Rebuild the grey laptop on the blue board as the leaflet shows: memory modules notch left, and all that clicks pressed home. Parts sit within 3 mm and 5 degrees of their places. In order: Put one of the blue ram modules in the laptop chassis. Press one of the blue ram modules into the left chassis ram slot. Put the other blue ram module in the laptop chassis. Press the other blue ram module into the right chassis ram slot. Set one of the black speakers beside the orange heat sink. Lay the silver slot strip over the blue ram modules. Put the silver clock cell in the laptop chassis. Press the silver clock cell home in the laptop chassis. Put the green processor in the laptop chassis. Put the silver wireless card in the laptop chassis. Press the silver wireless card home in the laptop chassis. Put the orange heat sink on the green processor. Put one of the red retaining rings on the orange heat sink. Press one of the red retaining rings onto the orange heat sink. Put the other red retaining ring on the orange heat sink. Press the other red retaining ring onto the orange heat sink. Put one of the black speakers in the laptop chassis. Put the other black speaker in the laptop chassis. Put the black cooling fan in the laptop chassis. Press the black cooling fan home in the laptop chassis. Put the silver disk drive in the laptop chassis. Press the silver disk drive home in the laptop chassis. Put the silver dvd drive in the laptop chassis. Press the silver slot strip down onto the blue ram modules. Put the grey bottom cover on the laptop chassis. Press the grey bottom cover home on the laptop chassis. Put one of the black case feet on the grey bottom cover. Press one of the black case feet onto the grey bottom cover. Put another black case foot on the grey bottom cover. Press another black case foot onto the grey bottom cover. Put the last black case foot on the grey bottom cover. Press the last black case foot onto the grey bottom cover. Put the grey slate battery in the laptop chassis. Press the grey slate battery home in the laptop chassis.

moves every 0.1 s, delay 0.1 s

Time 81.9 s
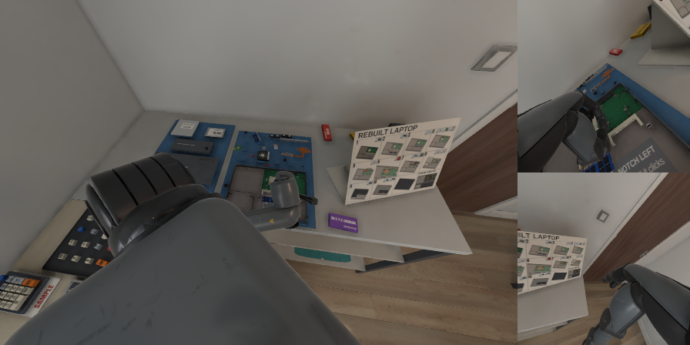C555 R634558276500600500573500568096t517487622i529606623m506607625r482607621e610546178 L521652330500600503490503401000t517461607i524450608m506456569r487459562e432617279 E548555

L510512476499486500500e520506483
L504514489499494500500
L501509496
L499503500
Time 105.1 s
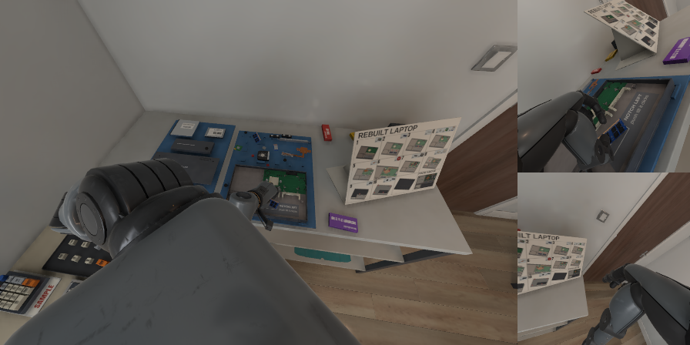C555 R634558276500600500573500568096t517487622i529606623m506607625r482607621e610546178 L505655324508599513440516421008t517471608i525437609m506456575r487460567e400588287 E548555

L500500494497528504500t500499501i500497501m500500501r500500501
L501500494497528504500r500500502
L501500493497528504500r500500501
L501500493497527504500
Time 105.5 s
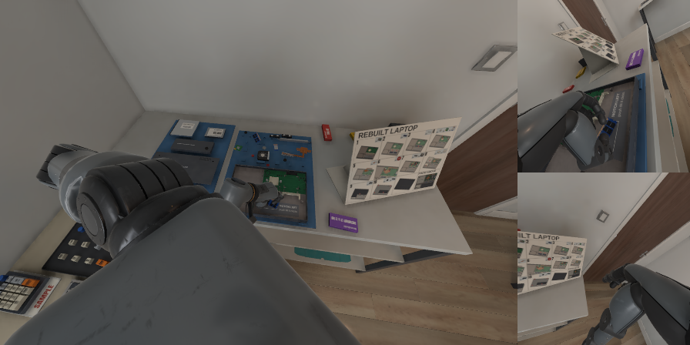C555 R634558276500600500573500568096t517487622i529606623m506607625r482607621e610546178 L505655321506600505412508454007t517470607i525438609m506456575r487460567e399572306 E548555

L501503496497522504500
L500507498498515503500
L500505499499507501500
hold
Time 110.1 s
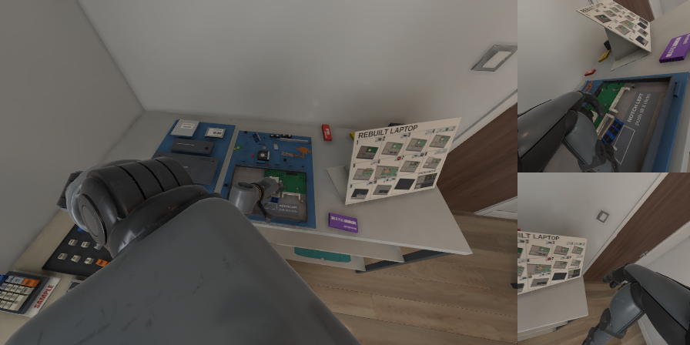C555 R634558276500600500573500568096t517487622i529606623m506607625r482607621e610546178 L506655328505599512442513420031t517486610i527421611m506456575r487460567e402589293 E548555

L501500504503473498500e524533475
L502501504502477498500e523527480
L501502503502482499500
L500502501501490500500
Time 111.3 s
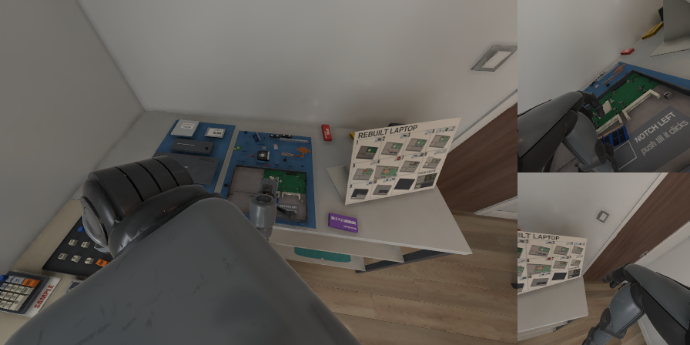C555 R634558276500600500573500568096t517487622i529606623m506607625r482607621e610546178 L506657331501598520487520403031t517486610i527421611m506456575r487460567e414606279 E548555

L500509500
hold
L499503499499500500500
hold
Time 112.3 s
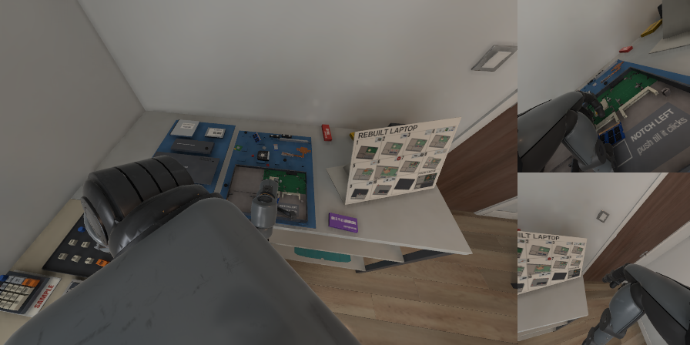C555 R634558276500600500573500568096t517487622i529606623m506607625r482607621e610546178 L507659332501598519487519403031t517486609i527421611m506456575r487460567e415607279 E548555

L500501504
L500501504
L500502503496500501500t500500501
L500504503492500502500
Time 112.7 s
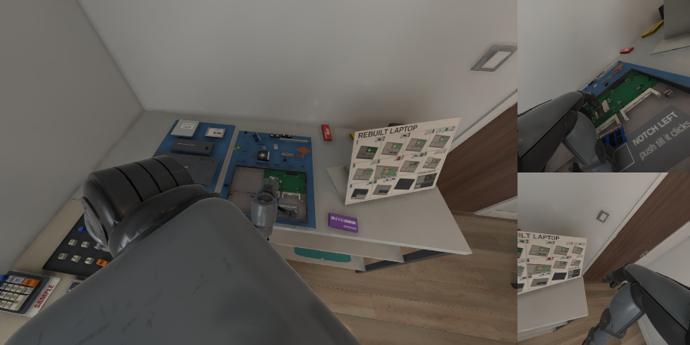C555 R634558276500600500573500568096t517487622i529606623m506607625r482607621e610546178 L507659333501598519487519403034t517488609i527421611m506456575r487460567e416607280 E548555

L499504502491500502500t500499501
L499504501491500501500t500499500
L499504501494500501500t500495499i500504499m500500499r500500499
L499504500t500495499m500500498r500500498
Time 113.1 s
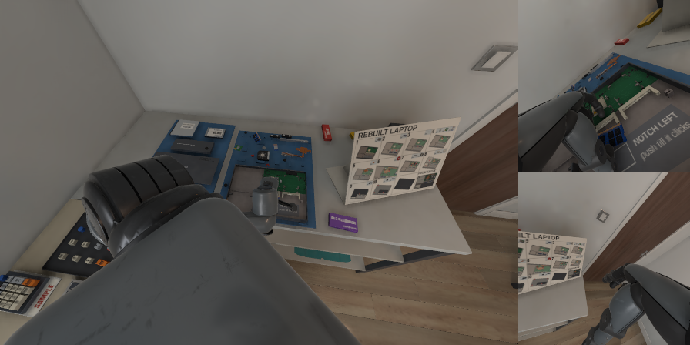C555 R634558276500600500573500568096t517487622i529606623m506607625r482607621e610546178 L507660333500600506487506401032t517487609i527421611m506456575r487460567e417608281 E548555

L499503500499500500500m500500497r500500498
L500502501498500500500t500497500i500502499r500500498
L500501502498500501500t501495499i500504498m500500498
L500501503498500501500
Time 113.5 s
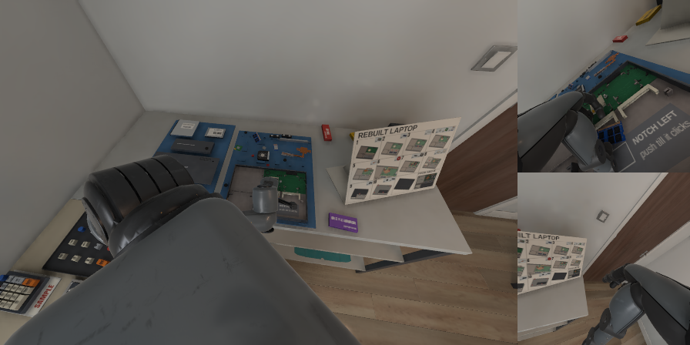C555 R634558276500600500573500568096t517487622i529606623m506607625r482607621e610546178 L507661333499600503487503401027t517484608i527425609m506456572r487460564e417608282 E548555

L500501504
L500500504t500495499
L500500505t500493499e500499505
R500500501 Li500503499r500500499
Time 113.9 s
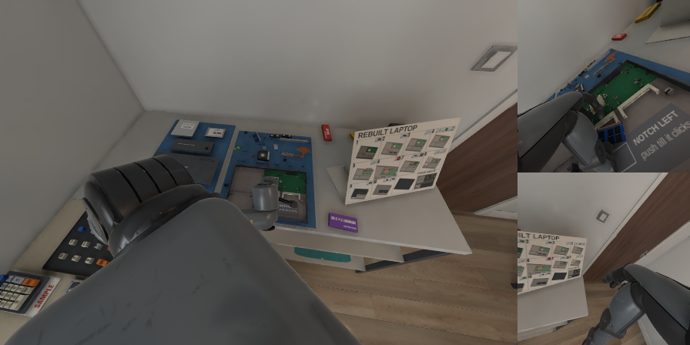C555 R634558276500600500573500568096t517487622i529606623m506607625r482607621e610546178 L507661333499600501486501401026t517484608i526427608m506456571r487460564e418609282 E548555

Lt501492498
L501500505t501492498i500503499m500500499
Lt502491498i500504499
L501500505500499500500t502490497r500499499
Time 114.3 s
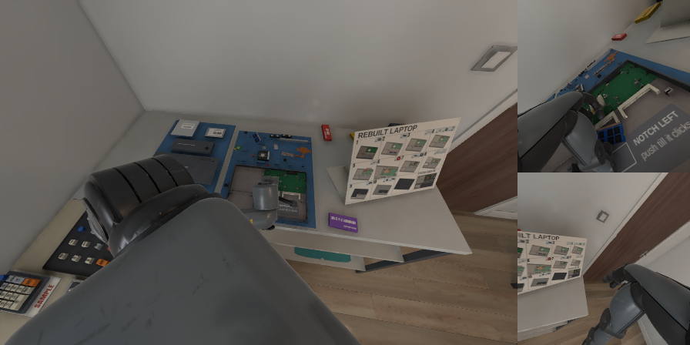C555 R634558276500600500573500568096t517487622i529606623m506607625r482607621e610546178 L507661334499600501486501401025t516483608i526428608m506456571r487460563e418608283 E548555

Li500504499
Lt502489497i500505499m500500499
L500500504501500500500t502488497
Lt502487496i500506498
L500501504500500500500r500500499
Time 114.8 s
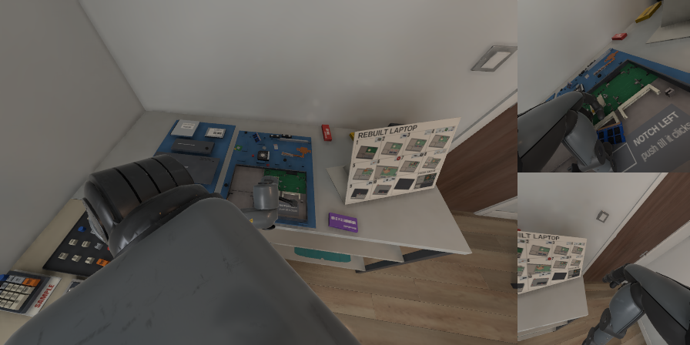C555 R634558276500600500573500568096t517487622i529606623m506607625r482607621e610546178 L507661334499600501487501401025t516483609i526428608m506456570r487459562e418609283 E548555

Lt502486496i499507498m500500499
hold
Lt502485495i499508497
Lt502484495i499509497
Lr500500499
L501500505499500500500
L501500505498500500500t503482494i499510496m500500499
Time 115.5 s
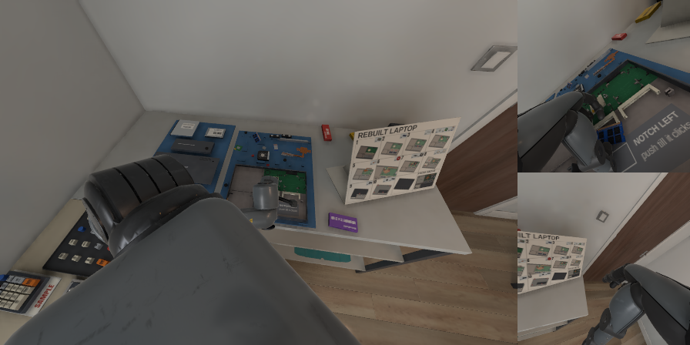C555 R634558276500600500573500568096t517487622i529606623m506607625r482607621e610546178 L507661334499600500487500401025t516483609i526428608m506456569r487459561e418609284 E548555

L501500504498500501500
L501500504498500501500t503481493i499511496
L500500504500500500500t503480493i499512496m500500499r500500499
L500500504502500499500
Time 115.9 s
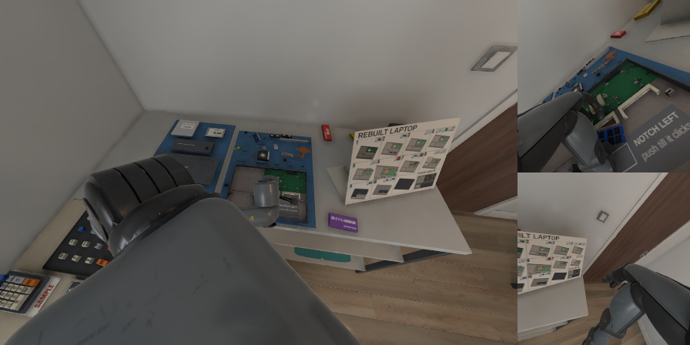C555 R634558276500600500573500568096t517487622i529606623m506607625r482607621e610546178 L507661334498600497487497401025t516483609i526429608m506456568r487459561e419609284 E548555

L500501504504500499500t503479492i499513496
L501501504505500500500t503478492
L501501504i499514495m500500499
L501501505500500500500t504478492i499515494r500499499
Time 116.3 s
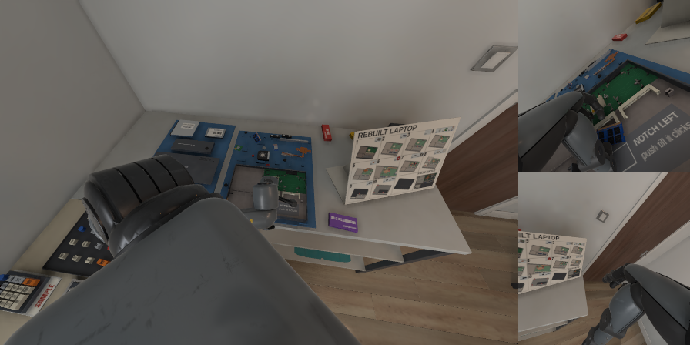C555 R634558276500600500573500568096t517487622i529606623m506607625r482607621e610546179 L507661334499600502487502401024t516483609i526428609m506456567r487459560e418609283 E548555

L501501505499500500500t504477491i499516493
hold
hold
L500501502502500500500t502487496i499509497
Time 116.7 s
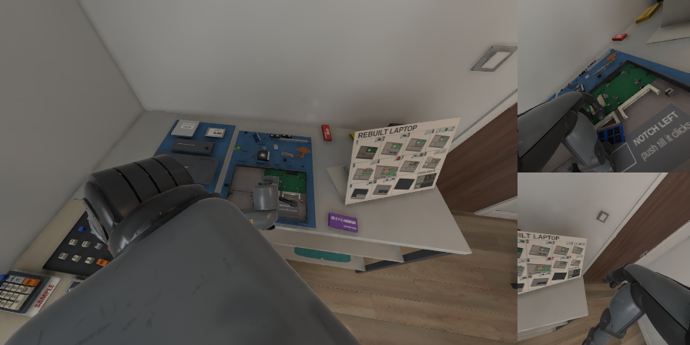C555 R634558276500600500573500568096t517487622i529606623m506607625r482607621e610546178 L507661334499600501487501401024t516483609i526428609m506456566r487458559e418609283 E548555

L500500500503500500500t500501500i500501500
Li500499500
Lt500503500
L500501500t500503500i500497500
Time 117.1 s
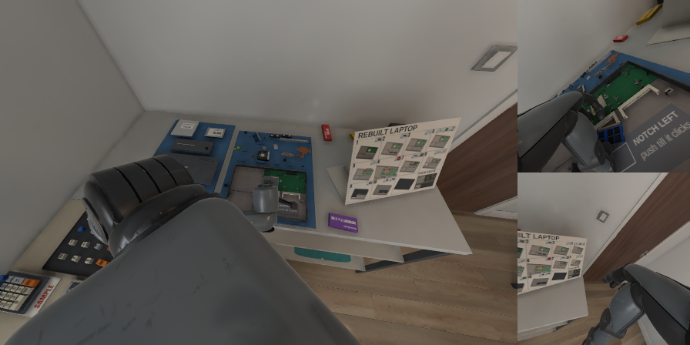C555 R634558276500600500573500568096t517487622i529606623m506607625r482607621e610546178 L507661333499600504487503401025t516483609i526428609m506456566r487458559e418608282 E548555

Lt500503500
hold
Lt500503501
L500497500
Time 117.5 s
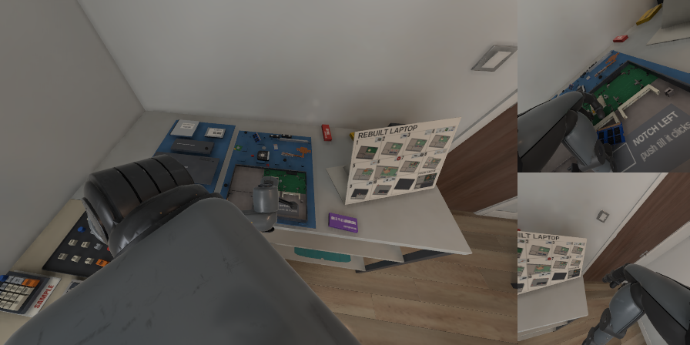C555 R634558276500600500573500568096t517487622i529606623m506607625r482607621e610546178 L507661333499600504487503401029t516486608i527425609m506456566r487458559e418609282 E548555

L499491500
L500488501505501499500t502495499i500505500m500500509r500502508
L501491503513503498500
L501498503516505497500t501495498m500500507
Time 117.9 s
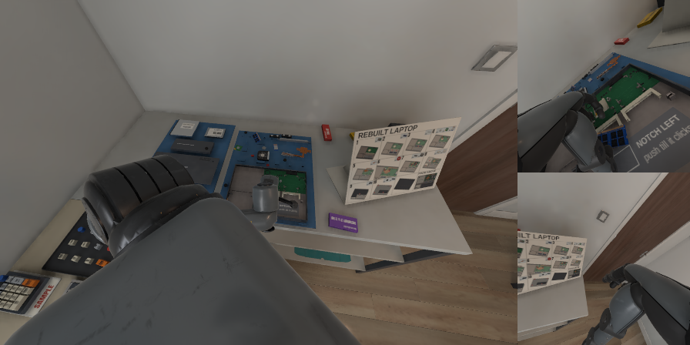C555 R634558276500600500573500568096t517487622i529606623m506607625r482607621e610546178 L507658334499600507486506401030t516487609i526426609m506456568r487458560e417608282 E548555

L501503502515505497500t500497499i500501500e490492502
L501506501511504498500t500496500
L500507500t500497500
L500506500501500499500t500496499i499505498m500500499r500500499
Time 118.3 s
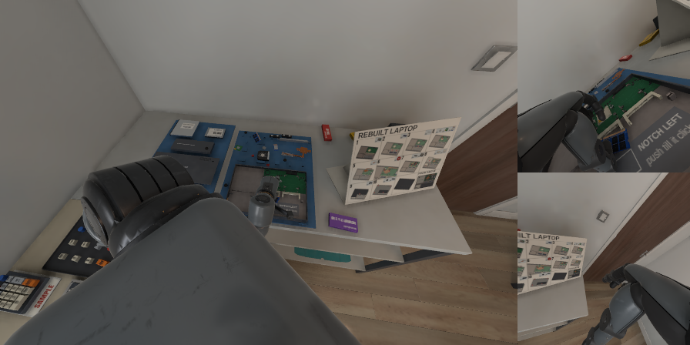C555 R634558276500600500573500568096t517487622i529606623m506607625r482607621e610546178 L508658335504596528480528406022t517481608i526430609m506456575r487460567e414605282 E548555

L499505499500499500500t501492498i499510496m500500497r500500497
L499504498500497500500t501489498i499512495
L498503497500494500500t500501502i500496502m500500501r500500501
L497502496500492500500t500505502
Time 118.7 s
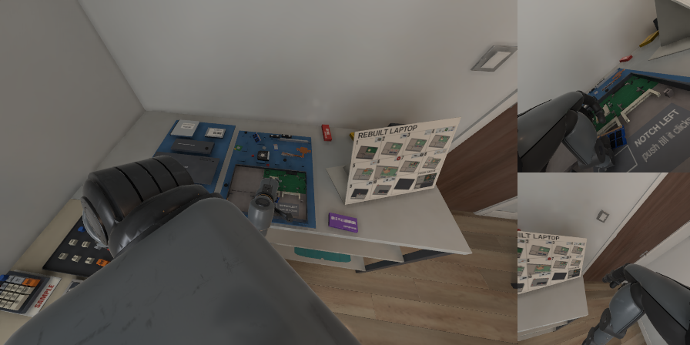C555 R634558276500600500573500568096t517487622i529606623m506607625r482607621e610546178 L507659335504596529482529406010t518473606i525438606m506456572r487460564e414606282 E548555

L497501495500491500500t500509503
L497502493500491500500t499509502
L497502493500491500500t499508502
L497503494499491501500t499507502i500499500
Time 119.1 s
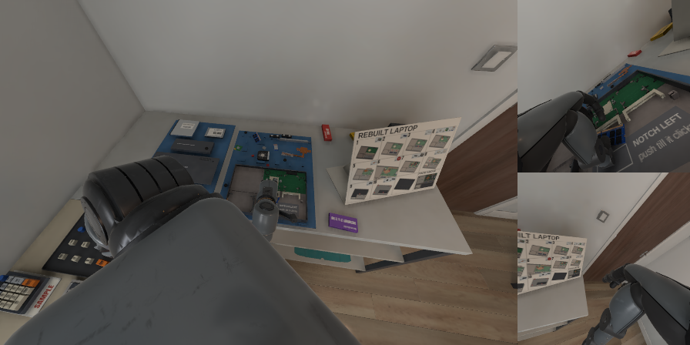C555 R634558276500600500573500568096t517487622i529606623m506607625r482607621e610546178 L506659333501596530494530405016t518475607i526430609m506456575r487460567e417609277 E548555

L497502494500491501500t500505502
L497502494500491500500t500504501
L497502495500492500500
L498501496500495501500
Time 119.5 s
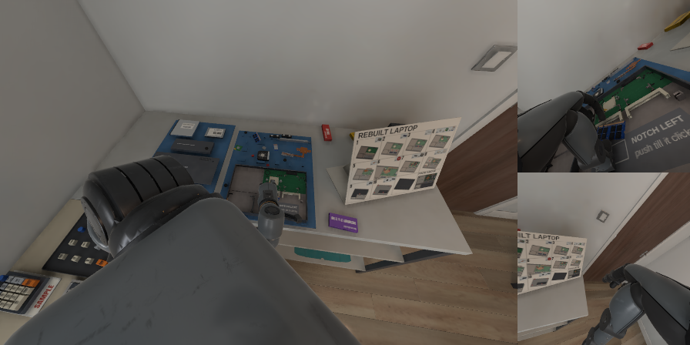C555 R634558276500600500573500568096t517487622i529606623m506607625r482607621e610546178 L505659330497596529506529405021t517480608i526429609m506456575r487460567e421611272 E548555

L499499497t500502500
L499495499t500501500e499500503
L500491500
L500491500t500497500
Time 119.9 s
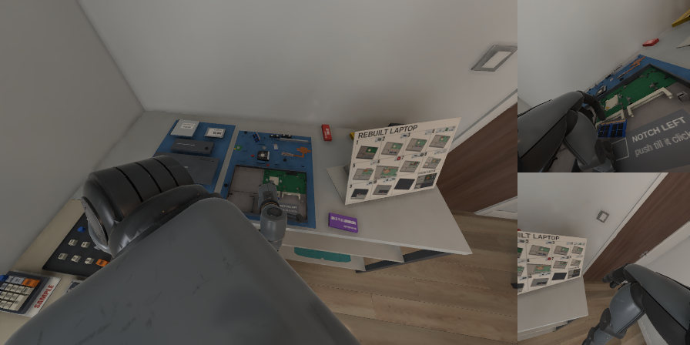C555 R634558276500600500573500568096t517487622i529606623m506607625r482607621e610546178 L504658329495596529510530405022t517481608i526429609m506456575r487460567e422612271 E548555

Lt500497499
hold
hold
Lt500499500
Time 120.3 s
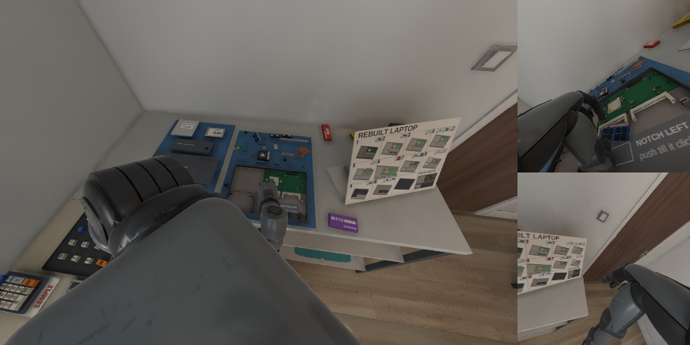C555 R634558276500600500573500568096t517487622i529606623m506607625r482607621e610546178 L504656329495596529510530405019t517478608i526429609m506456575r487460567e422612271 E548555

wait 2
L503500505500507500500
L505501510500515500500
L506502512499520500500
L506502512499520500500
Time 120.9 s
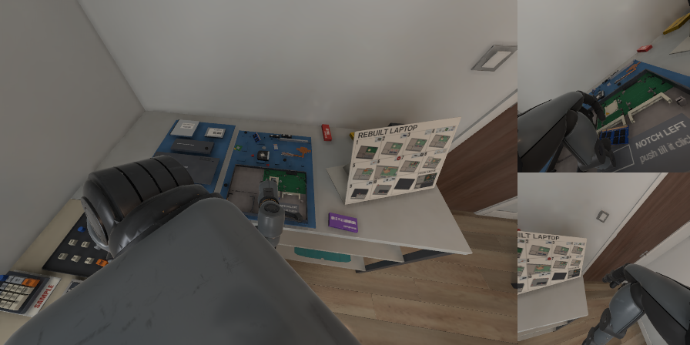C555 R634558276499600500573500568096t517487622i529606623m506607625r482607621e610546178 L506656332498596530499530404019t517478608i526429609m506456575r487460567e419610275 E548555

L504504508500513499500
L502507503500506499500
L500506500500502500500
L500504500
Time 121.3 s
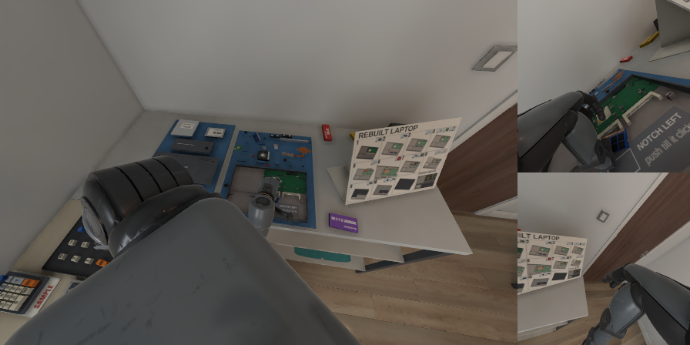C555 R634558276500600500573500568096t517487622i529606623m506607625r482607621e610546178 L508658335504596528480529406019t517478608i526429609m506456575r487460567e414606281 E548555

L499503499500499500500
L498503498500497500500e503502499
L498503497500494500500e505504496
L498502495500492500500t500503501
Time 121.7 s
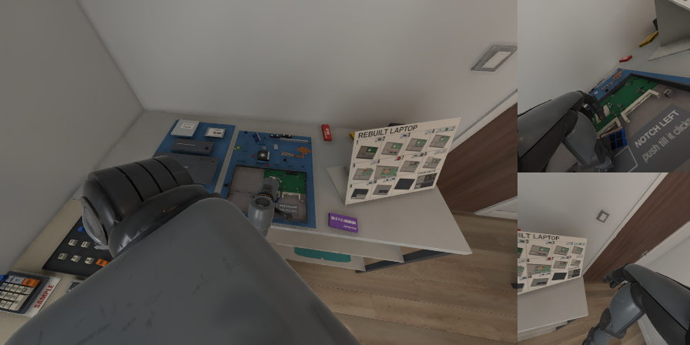C555 R634558276500600500573500568096t517487622i529606623m506607625r482607621e610546178 L508659335504596528481529406017t517476607i526429609m506456575r487460567e414606281 E548555

L497502493500491500500
L497502493500490500500t500504502
L497502494500490500500t500505502
L497502494500491501500
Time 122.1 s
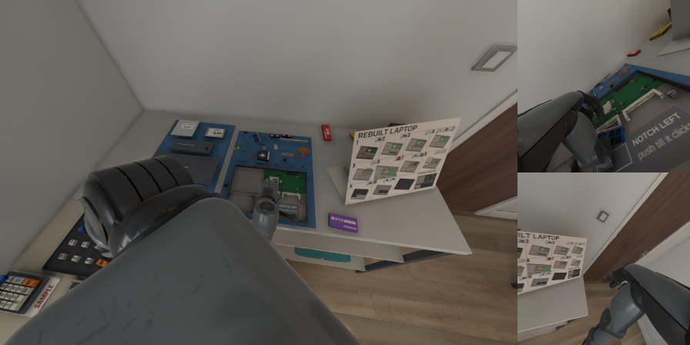C555 R634558276500600500573500568096t517487622i529606623m506607625r482607621e610546178 L506659332501596529494529404017t518476607i526429609m506456575r487460567e417609276 E548555

L496502495500491501500
L497502495500491500500
L498501495501493500500
L498501495501495500500t499503500
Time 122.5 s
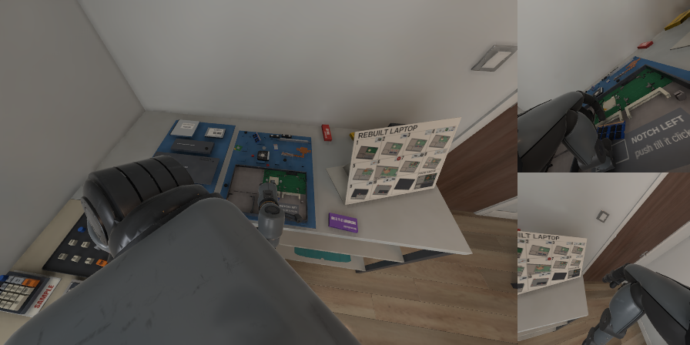C555 R634558276500600500573500568096t517487622i529606623m506607625r482607621e610546178 L505659330496596528506528404019t518478608i526429609m506456575r487460567e421612272 E548555

L499499497500497500500
L499496499t499502500
L500492500
L500491500t500498500
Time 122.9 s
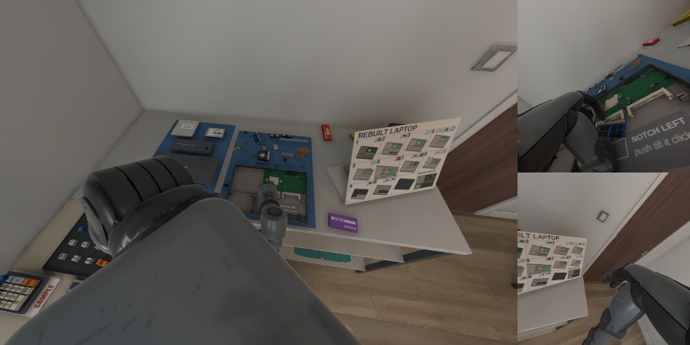C555 R634558276500600500573500568096t517487622i529606623m506607625r482607621e610546178 L504658329495596528511529405021t517480608i526429609m506456575r487460567e423612270 E548555

L500494500
Lt501498499
hold
hold
hold
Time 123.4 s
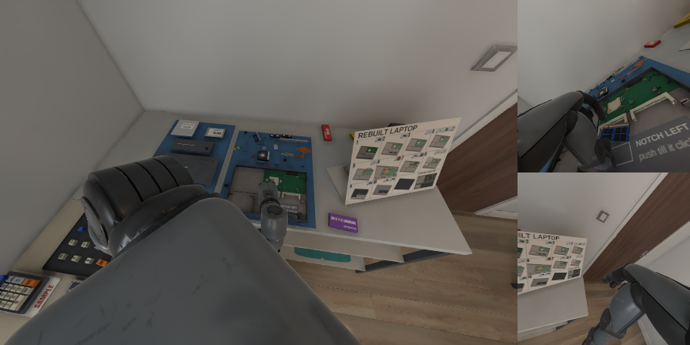C555 R634558276500600500573500568096t517487622i529606623m506607625r482607621e610546178 L504656329495596529511529405019t517478607i526429609m506456575r487460567e423612270 E548555

L502500504500507500500e492496511
L505500509500515500500e483490520
L506501512500520500500
L506502512500521500500
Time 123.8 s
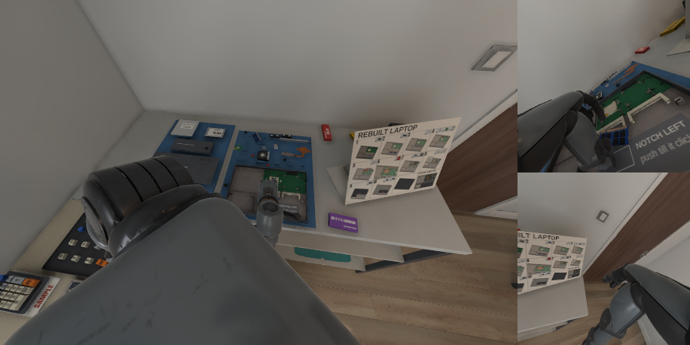C555 R634558276500600500573500568096t517487622i529606623m506607625r482607621e610546178 L506656332499596529497529404019t518478607i526429609m506456575r487460567e419610274 E548555

L504505508500514500500
L502507503500506500500
L501506501500502500500
L500504500
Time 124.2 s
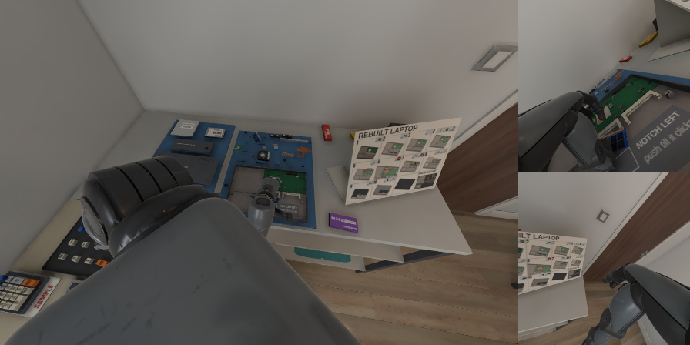C555 R634558276500600500573500568096t517487622i529606623m506607625r482607621e610546178 L508658335504596528480529406019t518478607i526429609m506456575r487460567e414606281 E548555

L499503499500499500500
L498502498500497500500t500500501
L498502497500494500500
L497502495500492500500
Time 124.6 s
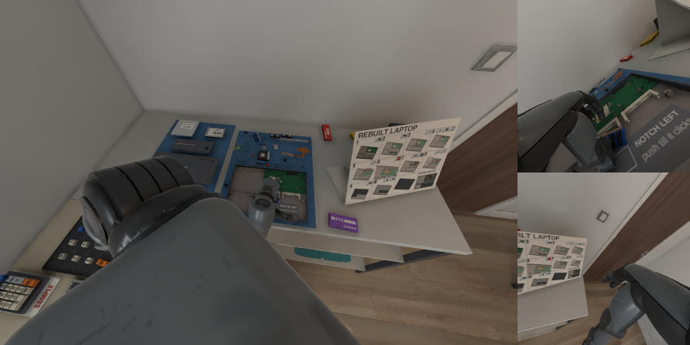C555 R634558276500600500573500568096t517487622i529606623m506607625r482607621e610546178 L507659334503596529482529406018t518477607i526429609m506456575r487460567e414606280 E548555

L497502494500491500500
L497502494500491500500t499503502
L497502494500491500500
L497502494500490500500
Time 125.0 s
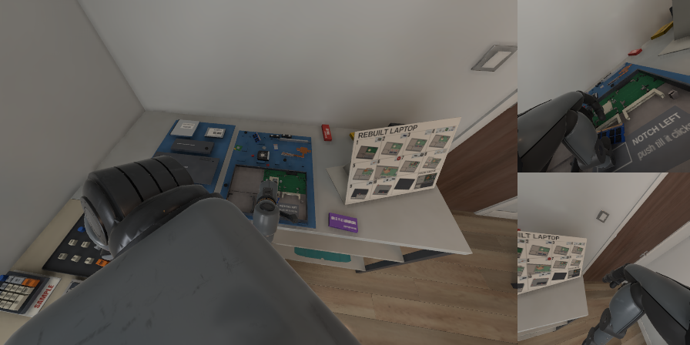C555 R634558276500600500573500568096t517487622i529606623m506607625r482607621e610546178 L506659332500596529495529404017t517476607i526429609m506456575r487460567e417609276 E548555

L497502495500490501500t499504501e510507493
L497501495501491501500
L497501495501493500500
L498501496500494500500
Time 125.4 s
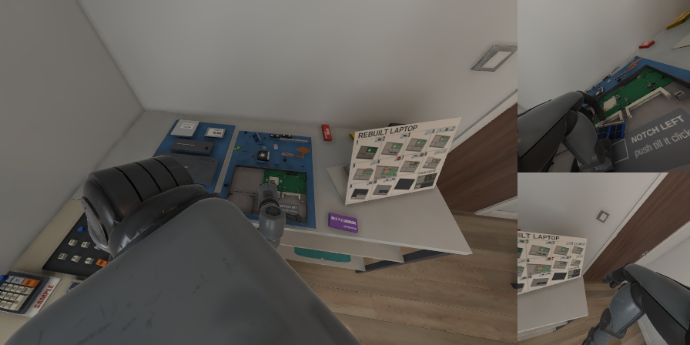C555 R634558276500600500573500568096t517487622i529606623m506607625r482607621e610546178 L505659330496596529507529405019t517478608i526429609m506456575r487460567e421612272 E548555

L499499497t500502500
L500496499
L500492500t501501500
L499490500t501499500
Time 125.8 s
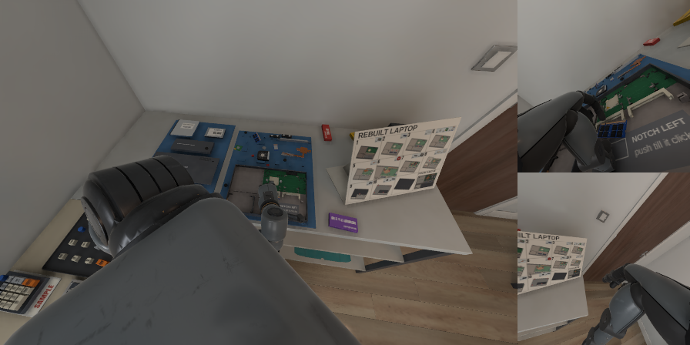C555 R634558276500600500573500568096t517487622i529606623m506607625r482607621e610546178 L504658329495596529511529405021t517480608i526429609m506456575r487460567e423613270 E548555

Lt501498499
L500498500
hold
Lt500499500
hold
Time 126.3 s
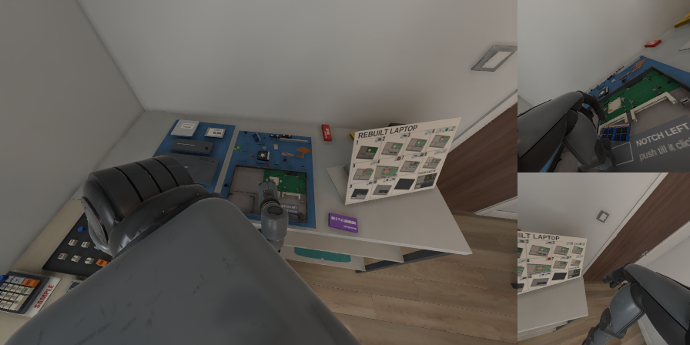C555 R634558276500600500573500568096t517487622i529606623m506607625r482607621e610546178 L504656329494596529511529405019t518478608i526429609m506456575r487460567e423612270 E548555

hold
L501495500499500500500
L502491501498499500500t500503500i500497500
L506496503495499499500t500508501i501492501
L509505505493499499500t500508502
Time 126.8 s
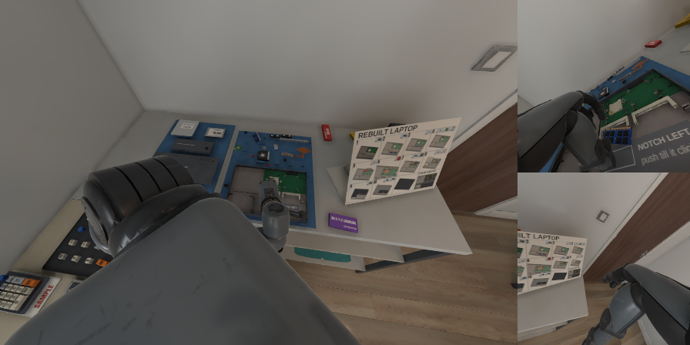C555 R634558276500600500573500568096t517487622i529606623m506607625r482607621e610546178 L505654329495596526512527404021t517479608i526428609m506456575r487460567e424613270 E548555

L507510505494498499500i501494501
L504512502t500503501
L502511501499500500500
L500510500
